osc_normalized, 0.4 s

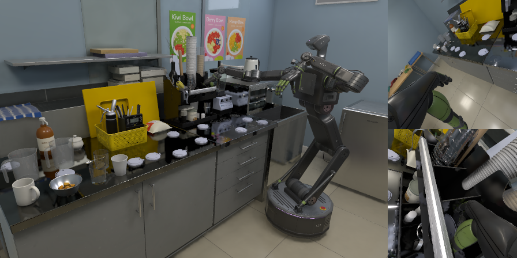R 636 -598 234, 1 -12 -99, 96 -26 4, 65, tips 15 -8 124, 15 101 125, 6 44 74, -10 41 66, -21 39 59. L 427 226 390, 0 0 -100, -100 0 0, 96, tips 15 12 123, 21 -106 124, 4 -106 125, -13 -107 122, -28 -104 102. Base. Camera 1382 1591 707, -26 -91 -33, -96 27 2

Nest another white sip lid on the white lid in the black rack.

[-0.021, 0.040, 0.497, -0.005, -0.021, 0.000, -0.38, 0.000, 0.000, 0.000, 0.000, 0.000, 0.000, 0.000, 0.000, 0.000, 0.000, 0.000, 0.000, 0.000, 0.000, 0.000, -0.001, 0.001, 0.000, 0.000, 0.000, 0.000, -1.00, 0.000, 0.000, 0.000, 0.000, 0.000, 0.000, 0.000, 0.000, 0.000, 0.000, 0.000, 0.000, 0.000, 0.000, 0.000, 0.000, 0.000, 0.000]
